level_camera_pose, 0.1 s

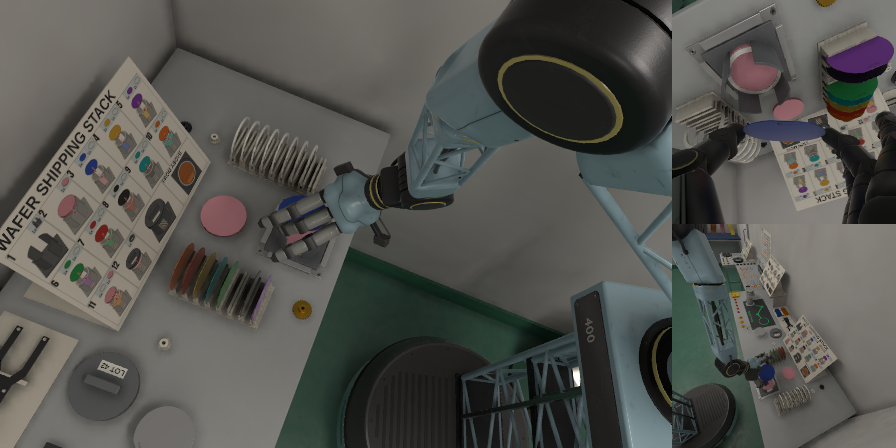R 103 844 440, -56 81 16, -61 -28 -74, 96, tips 0 -61 175, 30 114 165, 0 59 178, -30 90 178. Camera 1008, 17 88 44, 98 -19 0
R526711360444581516439472426096t500500500i500500500m500500500r500500500

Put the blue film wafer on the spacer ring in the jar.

R528718363446583515463493407082t500502500m500498500
